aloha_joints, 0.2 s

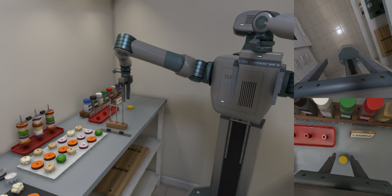R joints 117 39 95 109 -103 -63 -67, 130 -742 73, 0 -1 -100, -98 -22 0, 58. L joints 116 29 -71 129 -52 99 -73, 349 94 329, 0 0 -100, 0 -100 0, 128. Torso joints 704. Base. Camera 1161 207 563, -76 -56 -32, -60 80 2
[2.021, 0.504, -1.232, 2.247, -0.909, 1.721, -1.277, 1.00, 2.038, 0.676, 1.654, 1.904, -1.804, -1.104, -1.163, 0.45, 0.704, 0.000, 0.000, 0.000]

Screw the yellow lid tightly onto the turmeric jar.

[2.021, 0.503, -1.232, 2.247, -0.909, 1.720, -1.277, 1.00, 2.057, 0.688, 1.698, 1.995, -1.758, -1.030, -1.466, 0.45, 0.704, 0.000, 0.000, 0.000]
